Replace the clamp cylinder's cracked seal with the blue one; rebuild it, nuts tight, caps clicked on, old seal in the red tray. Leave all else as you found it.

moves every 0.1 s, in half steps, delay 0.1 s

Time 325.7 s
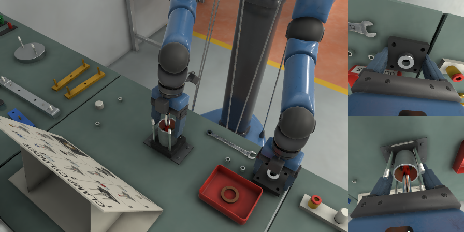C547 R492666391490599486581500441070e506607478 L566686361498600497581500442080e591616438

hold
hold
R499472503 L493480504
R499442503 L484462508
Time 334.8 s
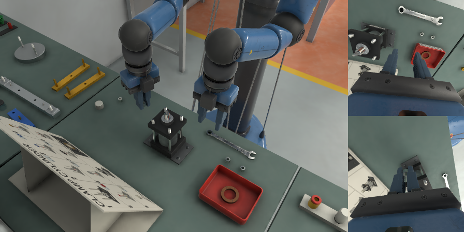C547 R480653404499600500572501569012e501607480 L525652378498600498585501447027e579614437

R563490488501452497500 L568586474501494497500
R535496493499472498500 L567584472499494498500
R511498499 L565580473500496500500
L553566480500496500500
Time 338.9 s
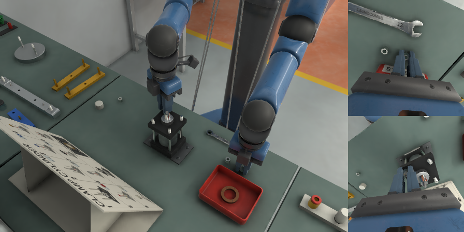C547 R491657402500600500549500413012e504607480 L547687369500600500588500452012e586615438

hold
hold
hold
hold
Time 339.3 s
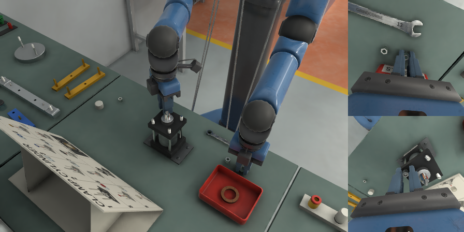C547 R492657401500600500545500411018e504607480 L547687369500600500588500452012e586615438

hold
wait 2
R499500503
hold
R498498501
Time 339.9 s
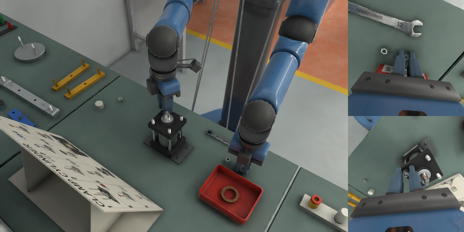C547 R491657402500600500545500411018e504607480 L547687369500600500588500452012e586615438

hold
hold
R486502498
R471504497
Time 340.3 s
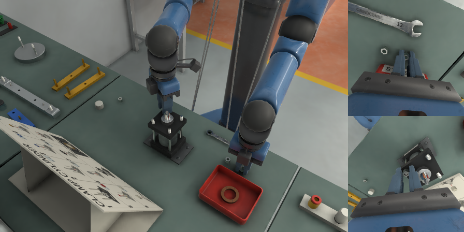C547 R490657401500600500545500411018e503607480 L547687369500600500588500452012e586615438

R476504497
R482502505
R484502517
R487502527
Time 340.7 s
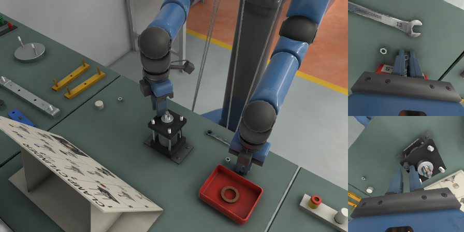C547 R486657401500600499545499411019e502607480 L548687368500600500588500452012e586615438

R494502528
R505500518
R532500522
R554498526
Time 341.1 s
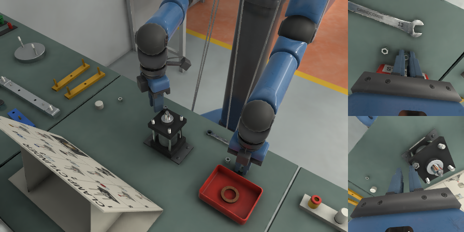C547 R486658406500600500545500410017e503609484 L547687369500600500587500452012e585615438

R547498516
R525498501
R517498485
R513498473
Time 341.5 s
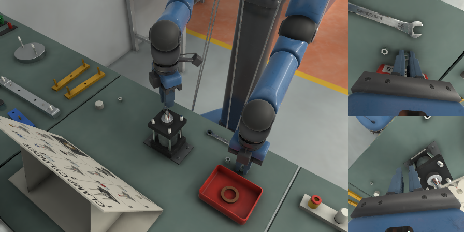C547 R493658408500600501545501411017e505610486 L548687369500600500588500452012e586615438

R505498475
R497498481
R484500477
R473500473
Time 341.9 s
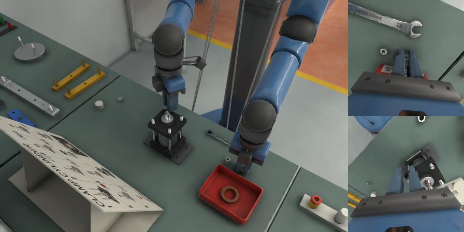C547 R494658404500600501546500411018e505608482 L548687369500600500588500452012e586615438

R478500484
hold
R500498500
hold
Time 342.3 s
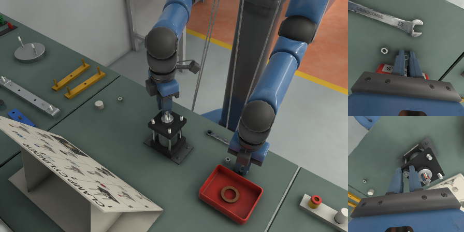C547 R491658402500600500545500411018e504607480 L547687369500600500588500452012e585615438

hold
hold
R502500499
hold
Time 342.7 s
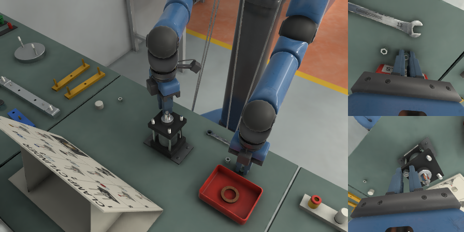C547 R491658402500600500545500411018e504607480 L547687369500600500588500452012e586615438

hold
hold
R485500497
R472500494
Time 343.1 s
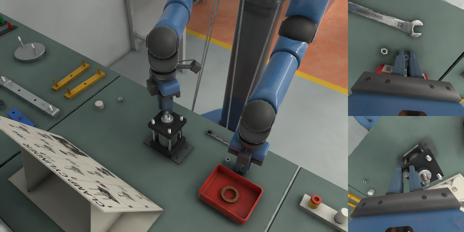C547 R490658401500600500545500411018e503607480 L547687369500600500588500452012e586615438

R476498497
R484500504
R486500516
R487500527
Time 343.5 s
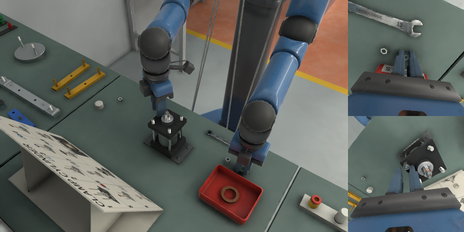C547 R486658401500600499545500411019e502607480 L547687368500600500588500452012e586615438

R494500528
R506500520
R532500522
R555500528
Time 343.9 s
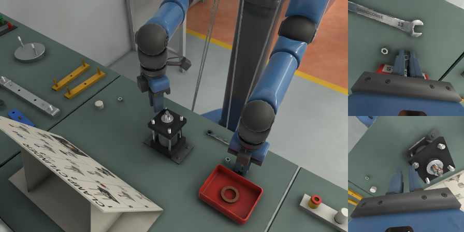C547 R486658406499600500545500410017e503609484 L547687369500600500587500452012e585615438

R549498517
R528498501
R519498484
R513498473
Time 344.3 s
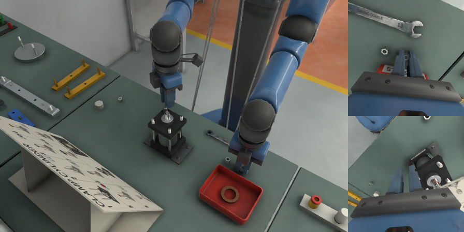C547 R494658408500600500545500411018e505610486 L548687369500600500588500452012e586615438

R506500477
R498500483
R486500485
R477498481
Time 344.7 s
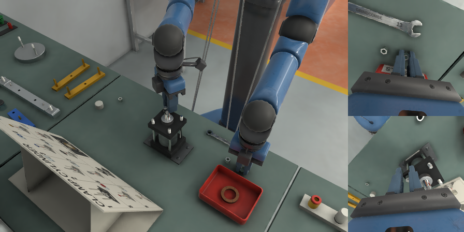C547 R494658403500600500545500411018e505608482 L548687369500600500588500452012e586615438

R482498487
hold
hold
hold
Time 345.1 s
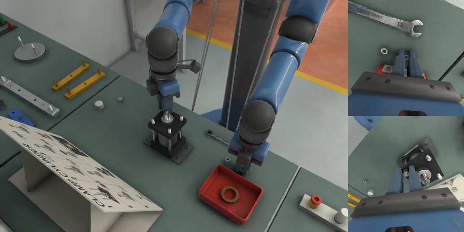C547 R491658402500600500545500411018e504607480 L547687369500600500588500452012e586615438

R502500499500458500500
R500500500500416500500
R500498500500404500500
R500498500500404500500
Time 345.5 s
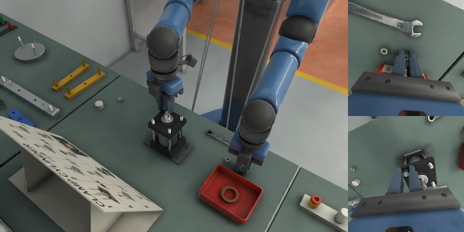C547 R491658402500600500583500444018e504607480 L547687369500600500588500452012e586615438

R500500500500404500500
R500500500500404500500
R500500500500402500500
R500498500500408500482
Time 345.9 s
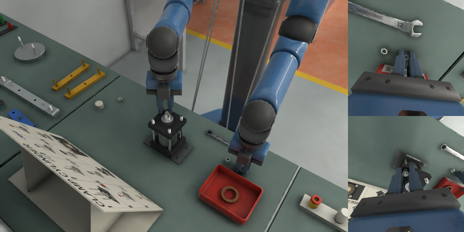C547 R491658401500600500599500515018e504607480 L547687369500600500588500452012e586615438

R500498500500444500500
hold
R501500502500498500500
R501500502
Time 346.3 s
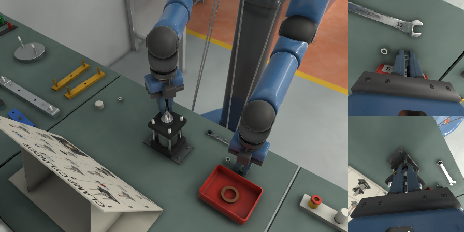C547 R491658401500600500592500539012e504607480 L547687369500600500588500452012e586615438

hold
R501500502500508500500
R501500502500548500500
R501500502500588500500
R501500502500604500500
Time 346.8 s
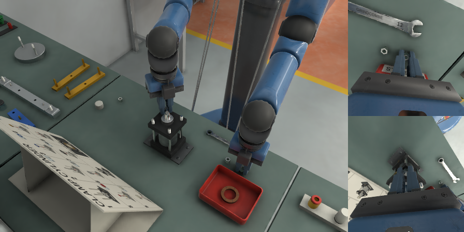C547 R491658401500600500599500515012e504607480 L547687369500600500588500452012e586615438

R501500502500608500500
R503500501500610500500
R503500501500610500500
R503500501499608498500
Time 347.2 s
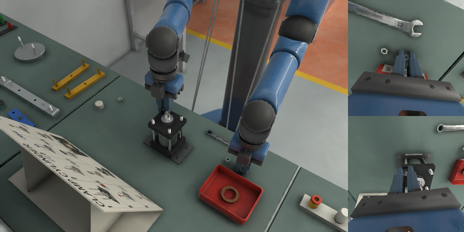C547 R491658401500600500577500437012e504607480 L547687369500600500588500452012e586615438

R503500501499608498500
R503500501500608500500
R503500501500608500500
R503500501500608500500
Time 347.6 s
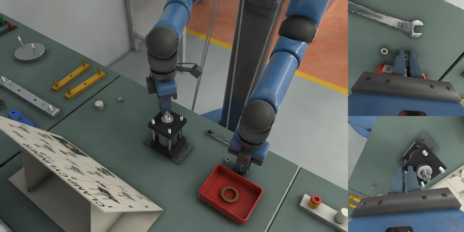C547 R491658402500600500505500400012e504607480 L547687369500600500588500452012e586615438

R504500500500608500500
R504500500500608500500
R504500498499602498500
R504500498499562498500
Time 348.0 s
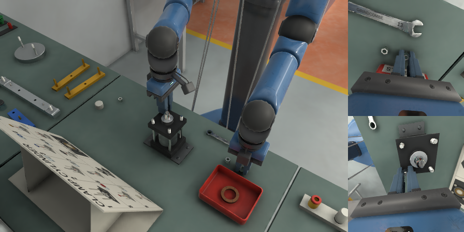C547 R491658402500600500430500429012e504607480 L547687369500600500588500452012e586615438

R504500498500520500500
hold
hold
R504500498500500500510
R504500498500500500506
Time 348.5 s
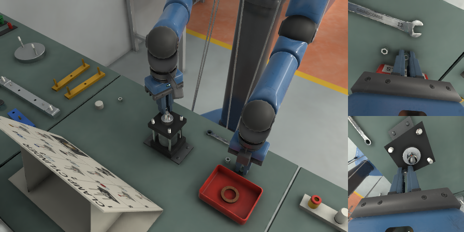C547 R491658402500600501418500443012e504607480 L547687369500600500588500452012e586615438

hold
hold
hold
hold
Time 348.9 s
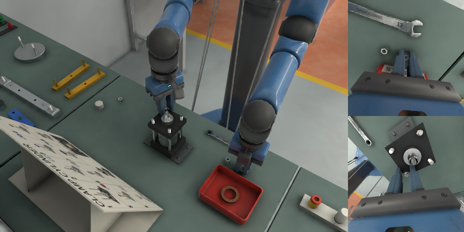C547 R492658401500600501418500443018e504607480 L548687369500600500588500452012e586615438

hold
hold
hold
hold
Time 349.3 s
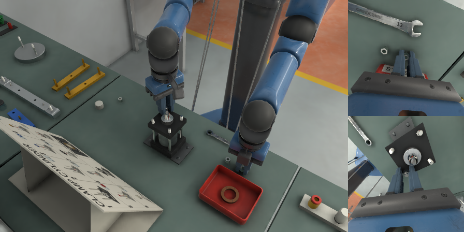C547 R491658401500600501418500443018e504607480 L547687369500600500588500452012e586615438

R500488500
R498478501 L500496500500498500500
R494472505500494500500 L495482503500494500500
R487472514500484500508 L487466509500484500500
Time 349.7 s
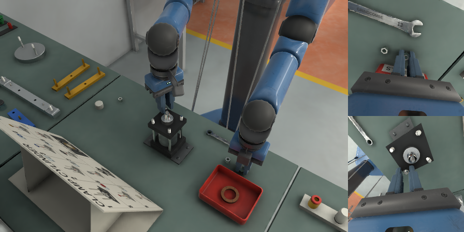C547 R491654402500600500419500441018e504607480 L547685369500600500589500454012e586615438

R472482528500466500500 L470450520500464500500
R455494544500448500500 L450438530500444500500
R438516559500428500500 L433432539500424500500
R429538568500414500500 L422430545500410500500
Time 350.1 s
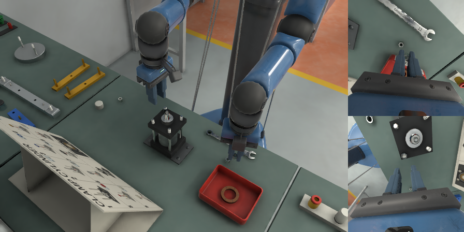C547 R481653411500600500448500415026e501610487 L537672375500600500600500494012e584615440

R428552569500410500500 L418428547501406502500
R430558565500408500500 L417430545501404502500
R434562563500408500500 L416436537501404502500
R434562563501408502500 L412444525503404501500
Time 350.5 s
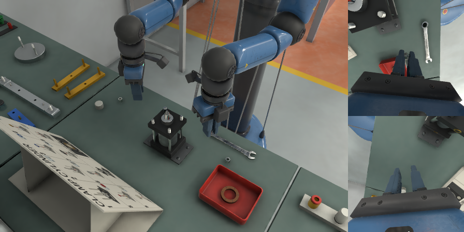C547 R466666426501600499515499401026e499614498 L518657385500600499579501562012e576613439

R434560563501410502500 L408462505503406501500
R435560561501414502500 L408478487501412502500
R444550549501426502500 L421488478500426500500
R460534536500446500500 L439496478498444501500
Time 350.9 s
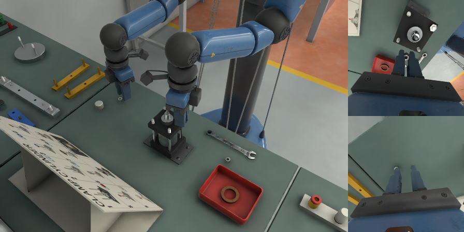C547 R452679439500600500571500430026e497615504 L499651383501600500524499597012e561606431

R481516519500470500500 L468498485499470503500
R497504506 L493498495
hold
R503498501
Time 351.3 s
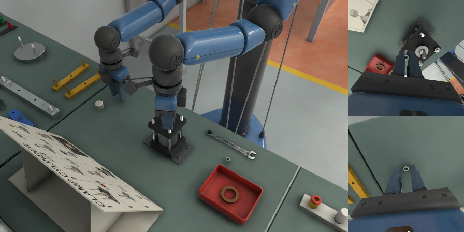C547 R449681441501600500580500440026e497615505 L494651381500600500511500599012e558604429

hold
hold
R497500499
R497500499
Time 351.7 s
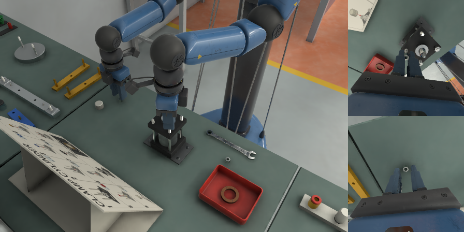C547 R449681441500600500580500440026e497615505 L494651381500600500511500599012e558604429

hold
hold
R500510500 L500508500
R500524500500502500500 L500518500
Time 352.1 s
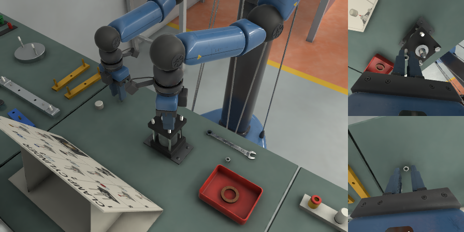C547 R449682441500600500580500440026e497615504 L495652381500600500511500599012e558604429

R501528502 L500522500
R500524500500500500474 L500520500
R500512500 L500514500
L500512500
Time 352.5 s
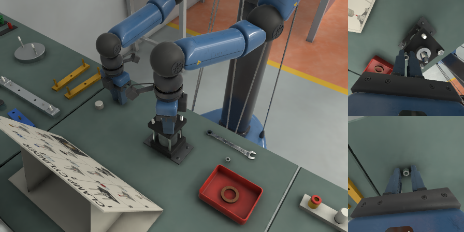C547 R449687441501600500579500439026e496615504 L494656381500600500511500599012e558604429

hold
hold
R500502500
hold
hold
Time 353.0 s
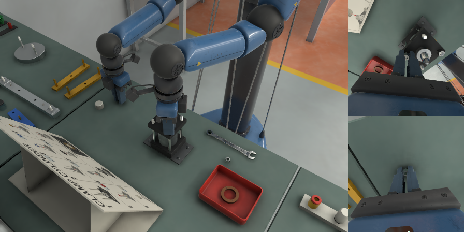C547 R449687441500600500579500439012e496615504 L494657381500600500511500599012e558604429

hold
L500502500500546500500
L500502500500594500500
L500502500500608500500
L500502500500608500500
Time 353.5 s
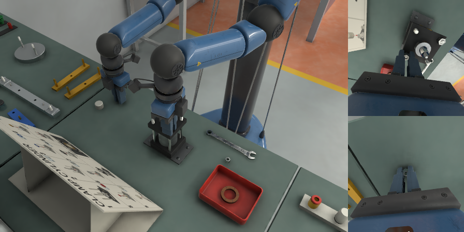C547 R449687441500600500579500439012e496615504 L494657381500600500563500578012e558604429

L500502500500610500500
L500502500500610500500
L500502500500610500500
L500502500500610500500
